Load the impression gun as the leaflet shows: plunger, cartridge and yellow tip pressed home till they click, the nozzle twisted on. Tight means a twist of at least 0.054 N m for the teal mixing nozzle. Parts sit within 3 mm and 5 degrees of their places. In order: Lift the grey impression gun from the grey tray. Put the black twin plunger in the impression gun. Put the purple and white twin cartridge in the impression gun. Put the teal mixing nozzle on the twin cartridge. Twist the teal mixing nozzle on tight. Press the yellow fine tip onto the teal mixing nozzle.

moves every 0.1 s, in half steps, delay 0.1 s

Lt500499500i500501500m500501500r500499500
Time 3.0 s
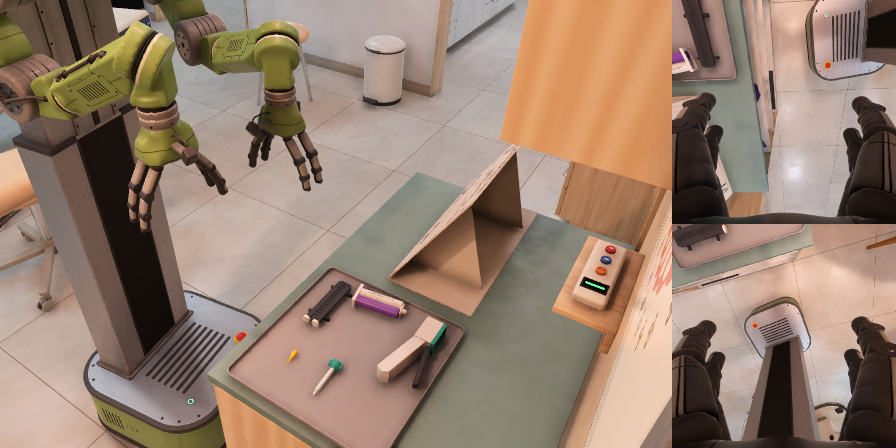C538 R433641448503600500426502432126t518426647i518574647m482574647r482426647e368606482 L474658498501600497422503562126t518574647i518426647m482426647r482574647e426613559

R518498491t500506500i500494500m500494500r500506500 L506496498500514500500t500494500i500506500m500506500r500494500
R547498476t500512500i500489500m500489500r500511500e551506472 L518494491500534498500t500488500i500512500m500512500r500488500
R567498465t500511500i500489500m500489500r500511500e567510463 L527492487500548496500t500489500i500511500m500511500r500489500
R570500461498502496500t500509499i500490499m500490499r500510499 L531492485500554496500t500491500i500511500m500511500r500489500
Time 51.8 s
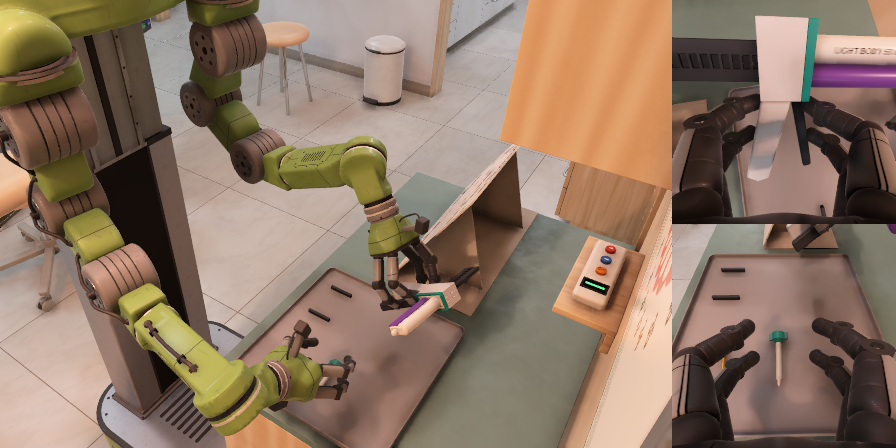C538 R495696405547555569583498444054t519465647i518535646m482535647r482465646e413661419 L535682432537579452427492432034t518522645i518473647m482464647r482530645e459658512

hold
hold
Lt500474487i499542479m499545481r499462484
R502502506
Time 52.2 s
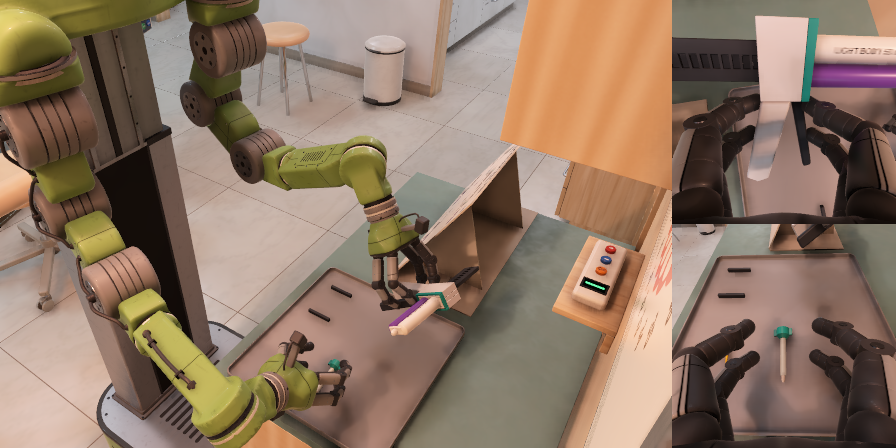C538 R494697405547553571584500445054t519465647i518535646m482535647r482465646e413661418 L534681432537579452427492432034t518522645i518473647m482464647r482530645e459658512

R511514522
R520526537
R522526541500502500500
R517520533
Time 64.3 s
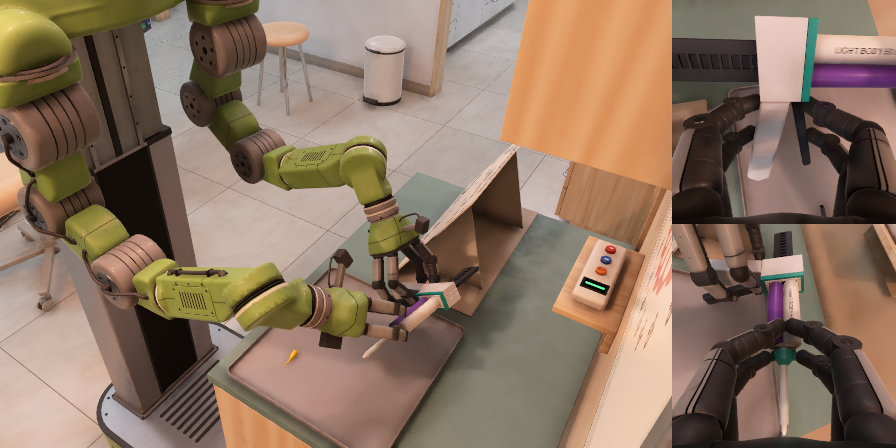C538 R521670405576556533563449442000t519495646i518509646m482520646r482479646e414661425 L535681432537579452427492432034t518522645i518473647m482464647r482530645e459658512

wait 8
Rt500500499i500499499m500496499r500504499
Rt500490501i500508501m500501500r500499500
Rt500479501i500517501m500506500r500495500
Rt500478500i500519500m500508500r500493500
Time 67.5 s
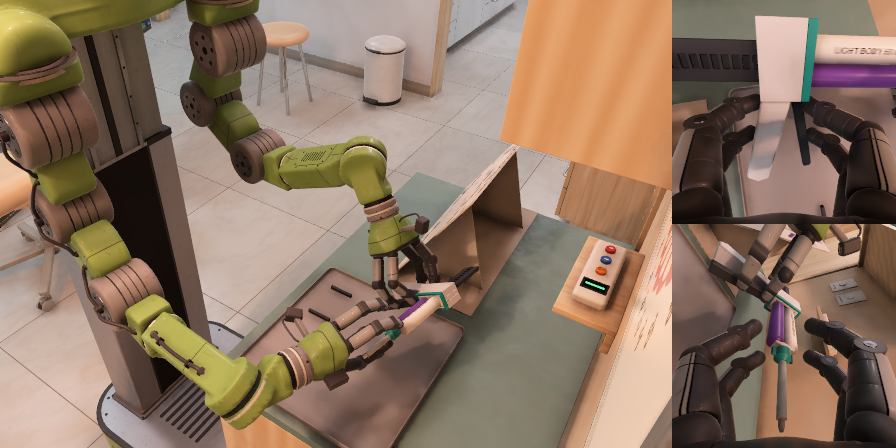C538 R518672405582508556518403487040t519472646i518528646m482528646r482472646e411672423 L535681432537579452427492432034t518522645i518473647m482464647r482530645e459658512

R498498502498498498500 Li499542480m499545482r499462483
Li499542480m499545482r499462483
R498498502 Li499542480m499545482r499462484
Li499542480m499545482r499462484
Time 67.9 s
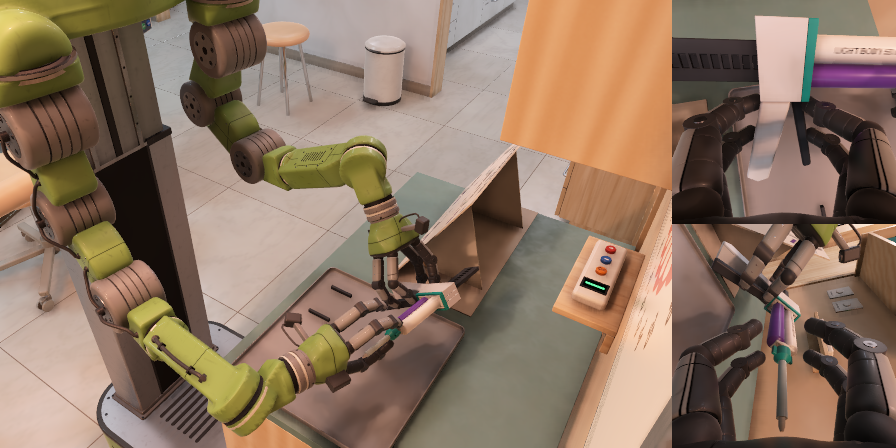C538 R518672405581507558516402489040t519472646i518528646m482528646r482472646e412672422 L534681432537579452427492432034t518522644i518473647m482464647r482530645e459658512

Rt500502500i500498500m500497500r500502500 Li499542480m499545482r499462484
R496498502506502506500t500504500i500496500m500495500r500504500 Li499542480m499545482r499462484
R494498502510502510500t500504500i500496500r500504500 Li499542480m499545482r499462484
R496498502508502508500t500504500i500496500m500495500r500504500 Li499542480m499545482r499462484
R498498502506500506500t500504500i500496500m500495500r500504500 Li499542480m499545482r499462484
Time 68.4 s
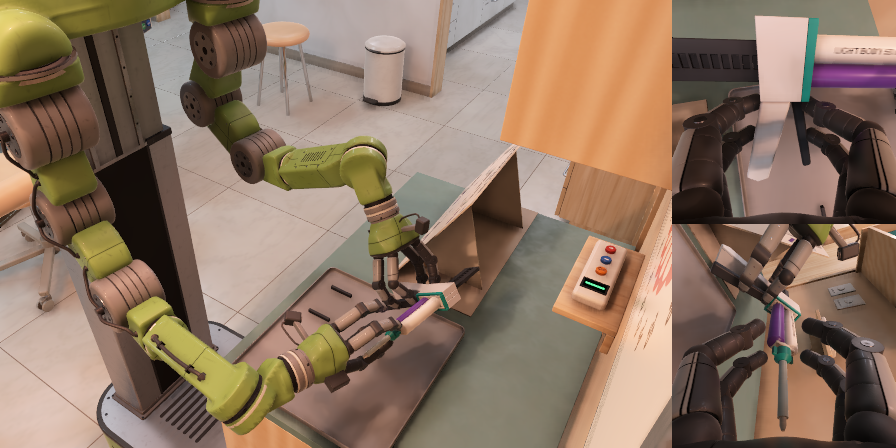C538 R518672405581508558520403485033t519476646i518525646m482524646r482475646e411672422 L535682432537579452427492432034t518522644i518473647m482464647r482530645e459658512

R500494502519500519500t500504500i500496500m500495500r500504500 Li499542480m499545482r499462484
R502490500535502535500t500504500i500496500m500495500r500504500 Li499542480m499545482r499462484
R502488498544502542500t500504500i500496500m500495500r500504500 Li499542480m499545482r499462484
R502488498546502544500t500504500i500496500m500495500r500504500 Li499542480m498545482r499462484
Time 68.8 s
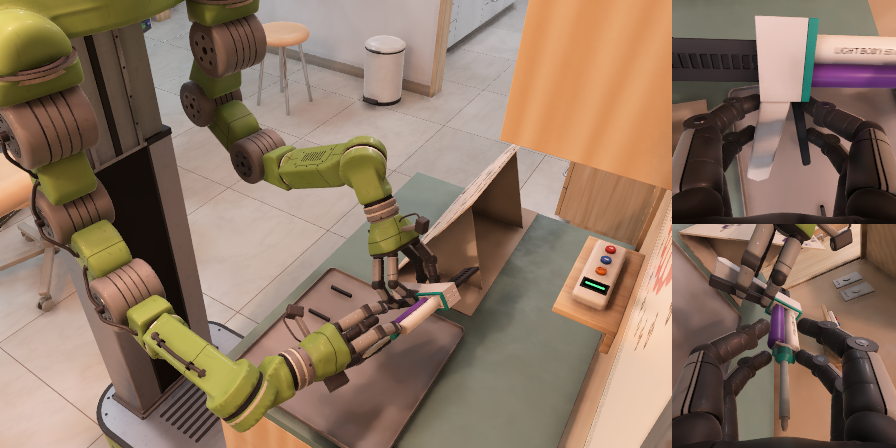C538 R518671405580511558533410472023t519481646i518520646m482519646r482479646e412670422 L535681432537579452427492432034t518522644i518473647m482464647r482530645e459658512

R504488496544502546500t500504500i500496500m500501500r500499500 Li498542480m498545482r498462484
R504488496544502546500t500504500i500496500r500499500 Li498542480m498545482r498462484
R506490496546502546500t500504501i500496501m500501500 Li498542480m498545482r498462484
R506492496546502546500t500504501i500496501 Li498542480m498545482r498462484
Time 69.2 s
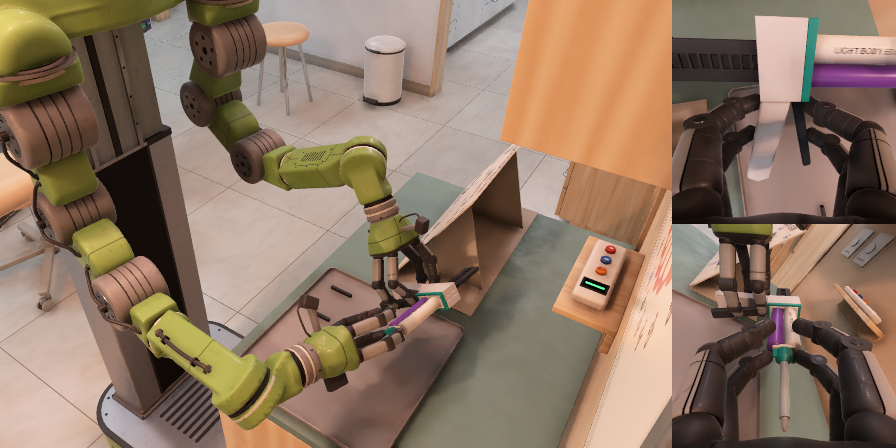C538 R519669404577517562558439446013t519486646i518515646m482518647r482479647e415666418 L535681432537579452427492432034t518522644i518473647m482464647r482530645e459658512

R506492494546502544500t500505500i500495500 Li498542480m498545482r498462484
R506494494544502544500t500506500i500494500 L498498502498500500500i498542480m498545482r498462484
R508496494544502546500t500506500i500494500 Li498542480m498545482r498462484
R508496494544502546500i500494500 Lt501473486i498542480m498545482r498462484
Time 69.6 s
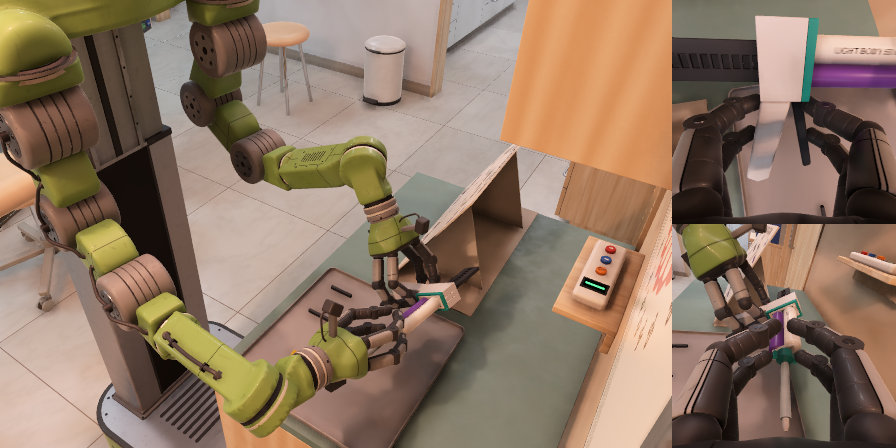C538 R520668402571520567570482431002t519492647i518510647m482519647r482479647e420661414 L535682432537579452427492432034t518522644i518473647m482464647r482530645e459658512

R506498494546504546500t500503498i500495497m500494498r500505498 Li498542480m498545482r498462484
R506500494546504544500t500503497i500494496m500492497r500507498 Li498542480m498545482r498462484
R506502494544502544500t500502498i500496497m500494498r500505499 Li498542480m498545482r498462484
R506502494544502546500t500504498i500495498m500493498r500505499 Li498542480m498545482r498462484
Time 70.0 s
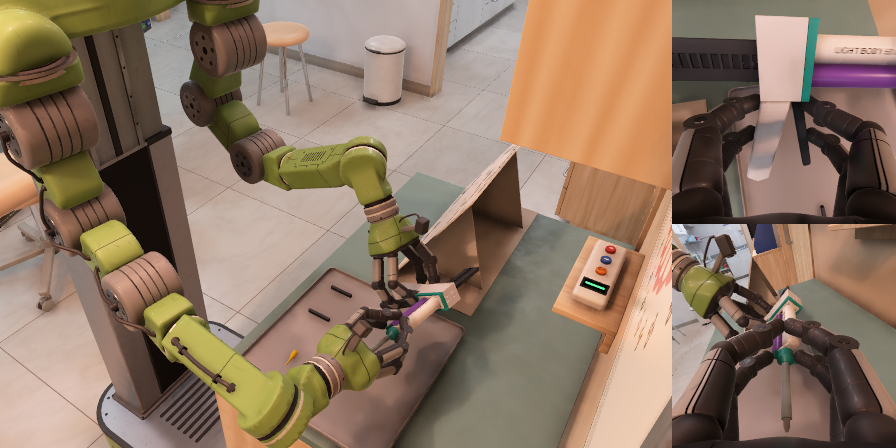C538 R522668401566519573567528432000t519494646i518507646m482517646r482481646e425656409 L534682432537579452427492432034t519522644i518473647m482464647r482530645e458658512

R506504494546502546500t500504499 L500496500i498542480m498545482r498462484
R506504494546502544500 Li498542480m498545482r498462484
R506506496544502544500 Li498542480m498545482r498462484
R504508496544502546500 Li498542480m498545482r498462484
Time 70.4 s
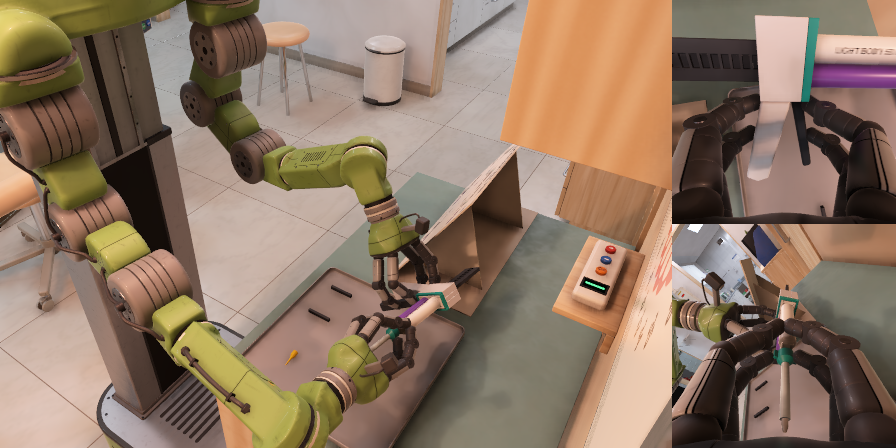C538 R524669399561515578550569448000t519495646i518507646m482516646r482481646e430650404 L535682432537579451427492432034t519522644i518473647m482464647r482530645e459658512

R502508498544502546500e517488481 Li498542480m498545482r498462484
R502508498544504546500 Li498542480m498545482r498462484
R502508500544504546500 Li498542480m498545482r498462484
R500508500544502544500t500503499i500495498 Li498542480m498545482r498462484
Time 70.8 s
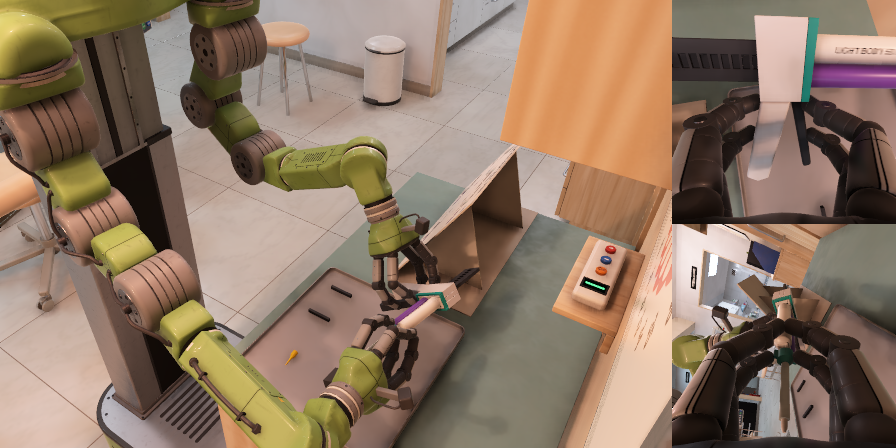C538 R525671398558509581522594474000t519495646i518507646m482516646r482481646e434647400 L535682432537579451427492432034t519522644i518472647m482464647r482530645e459659512

R498510500546502544500 Li498542481m498545483r498462484
R498510500544502544500 L498498502i498542480m498545482r498462484
R498508502538502538500 Li499542481m498545483r499462484
R496506504529502531500t500502498 Li499542480m498545482r499462484
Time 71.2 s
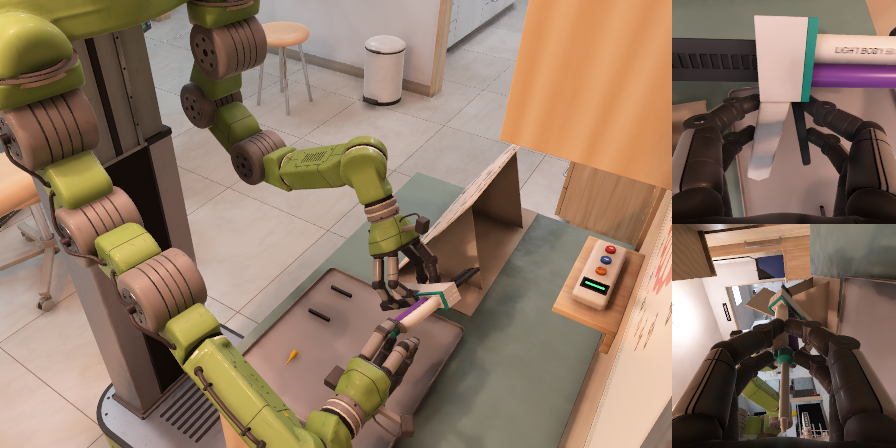C538 R525673398557501582489599507000t519495647i518507646m482516646r482481646e437643397 L535681432537579451427492432034t519522644i518472647m482464647r482530645e459659512

R496504504525502527500 Li499542480m499545482r499462484
R496504504525502525500i500496498 Li499542480m499545482r499462484
R496502504521500521500 Li499542480m499545482r499462484
R496502502517500515500 Li499542480m499545482r499462484
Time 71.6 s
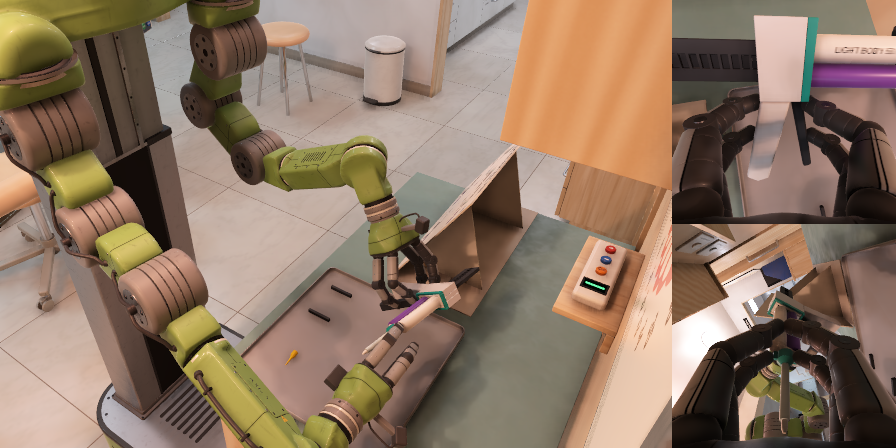C538 R525675398559496581469591527000t519494646i518507646m482516646r482481646e438644396 L534681432537579451427492432034t519522644i518472647m482464647r482530645e459659512

Li499542480m499545482r499462484
R498498502 Li499542480m499545482r499462484
R498494502490500490500 Li499542480m499545482r499462484
R498492502483500483500 Li499542480m499545482r499462484
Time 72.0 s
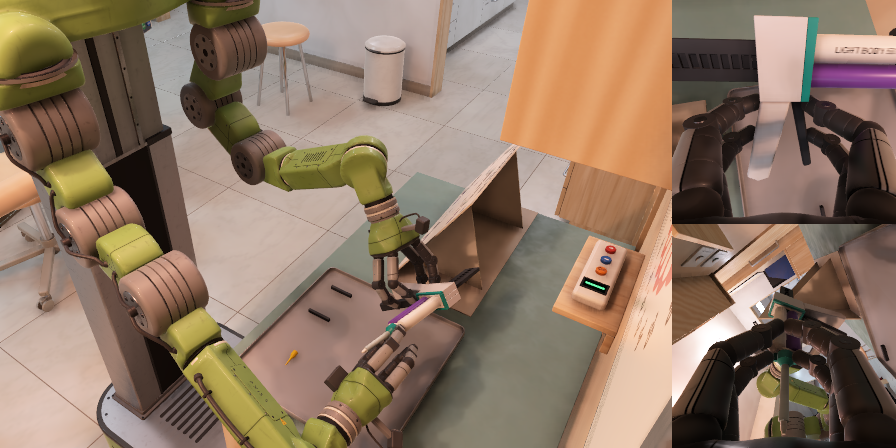C538 R525675398559494580463587533000t519494646i518507646m482516646r482481646e438644396 L535681432537579451427492432034t519522644i518472647m482464647r482530645e459659512

R498494502487500487500 Li499542480m499545482r499462484
Li499542480m499545482r499462484
Li499542480m499545482r499462484
Li499542480m499545482r499462484
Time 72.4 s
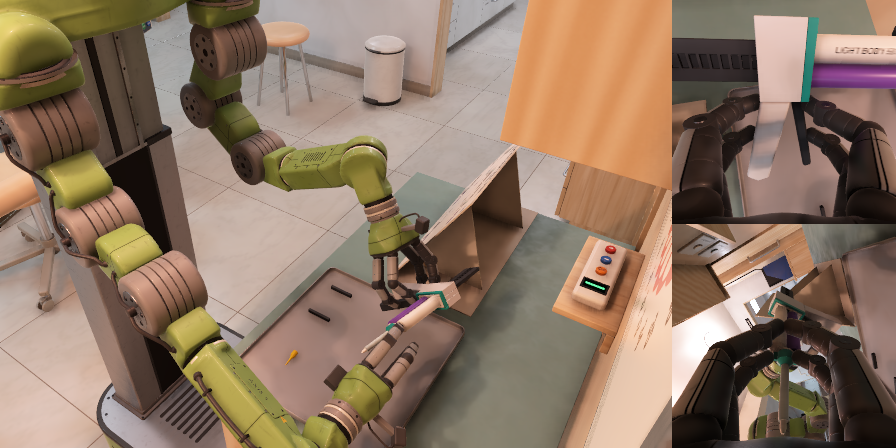C538 R525675398559496581470592526000t519494646i518507646m482515646r482481646e437645397 L535682432537579451427492432034t519522644i518472647m482464647r482530645e459659512

hold
hold
hold
R498496504
hold
Rt500502499
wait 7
Ri500497499m500495499
Rt500495502i500504502m500501501r500499501
Rt500477507i500525507m500517504r500485504
